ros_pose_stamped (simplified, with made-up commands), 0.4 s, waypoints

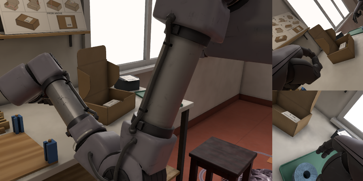R 447 -481 102, -1 10 -99, 99 14 0, 93, tips 15 -8 124, 25 101 125, 5 100 126, -11 40 66, -27 38 60. L 494 181 176, 28 -34 -90, -56 70 -44, 0, tips 33 -78 94, 27 -111 121, 5 -40 64, -11 -37 59, -27 -36 54. Base. Camera -124 616 472, 55 -77 -31, -81 -59 3
right_pose: {position: {x: 0.4468, y: -0.4805, z: 0.1019}, orientation: {x: -0.654, y: -0.755, z: -0.033, w: 0.038}}
right_gripper: {position: 0.0930}
right_thumb: {thumb_x: 0.0145, thumb_y: -0.0076, thumb_z: 0.1244}
right_index: {index_x: 0.0254, index_y: 0.1006, index_z: 0.1254}
right_middle: {middle_x: 0.0050, middle_y: 0.1002, middle_z: 0.1256}
right_ring: {ring_x: -0.0113, ring_y: 0.0399, ring_z: 0.0659}
right_little: {little_x: -0.0271, little_y: 0.0377, little_z: 0.0597}
left_pose: {position: {x: 0.4937, y: 0.1805, z: 0.1757}, orientation: {x: -0.322, y: 0.919, z: -0.214, w: 0.076}}
left_gripper: {position: 0.0000}
left_thumb: {thumb_x: 0.0330, thumb_y: -0.0784, thumb_z: 0.0944}
left_index: {index_x: 0.0265, index_y: -0.1105, index_z: 0.1209}
left_middle: {middle_x: 0.0050, middle_y: -0.0401, middle_z: 0.0639}
left_ring: {ring_x: -0.0112, ring_y: -0.0374, ring_z: 0.0585}
left_little: {little_x: -0.0269, little_y: -0.0365, little_z: 0.0545}
base: {forward: 0.0000, left: 0.0000, turn_left: 0.000}

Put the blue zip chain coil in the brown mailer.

right_pose: {position: {x: 0.4610, y: -0.4730, z: 0.0297}, orientation: {x: -0.654, y: -0.755, z: -0.034, w: 0.039}}
right_gripper: {position: 0.0929}
right_thumb: {thumb_x: 0.0147, thumb_y: -0.0075, thumb_z: 0.1244}
right_index: {index_x: 0.0256, index_y: 0.1006, index_z: 0.1254}
right_middle: {middle_x: 0.0050, middle_y: 0.1004, middle_z: 0.1255}
right_ring: {ring_x: -0.0114, ring_y: 0.0398, ring_z: 0.0659}
right_little: {little_x: -0.0273, little_y: 0.0376, little_z: 0.0590}
left_pose: {position: {x: 0.4941, y: 0.1822, z: 0.1760}, orientation: {x: -0.321, y: 0.920, z: -0.213, w: 0.077}}
left_thumb: {thumb_x: 0.0331, thumb_y: -0.0783, thumb_z: 0.0944}
left_index: {index_x: 0.0267, index_y: -0.1111, index_z: 0.1202}
left_middle: {middle_x: 0.0050, middle_y: -0.0407, middle_z: 0.0636}
left_ring: {ring_x: -0.0110, ring_y: -0.0375, ring_z: 0.0582}
left_little: {little_x: -0.0267, little_y: -0.0357, little_z: 0.0546}
